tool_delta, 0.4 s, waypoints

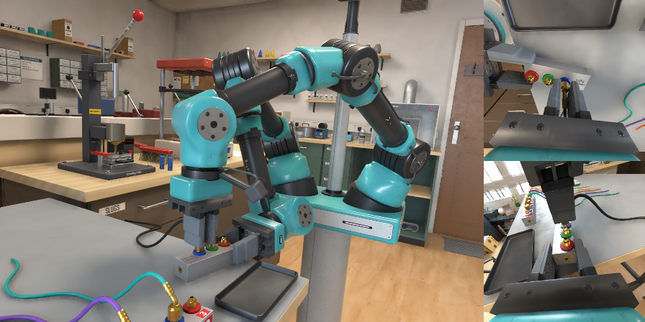R -5 246 559, -69 12 -71, -72 0 69, 35. L -57 208 514, 0 100 0, -66 0 -75, 14. Camera 268, 1 15 99, 100 -6 0

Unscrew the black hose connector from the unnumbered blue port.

R499500501500500500466 L500500501500500421510
